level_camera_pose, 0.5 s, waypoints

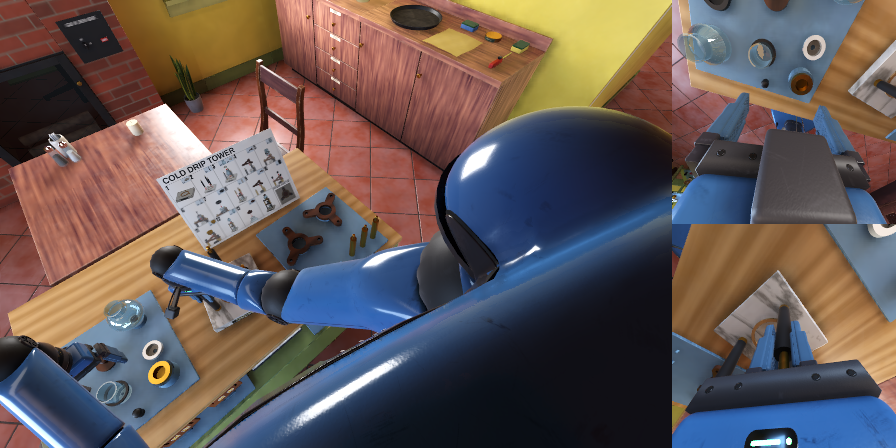R -380 826 295, 0 100 -1, -100 0 -7, 21. L -539 742 79, 0 100 0, 65 0 76, 94. Base. Head -40 56. Camera 964, 0 83 55, 100 0 0
R405706324500600499400500493021 L365686270500600500565500576094 B500500500 E500500

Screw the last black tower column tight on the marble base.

R405706324500600500448500585000
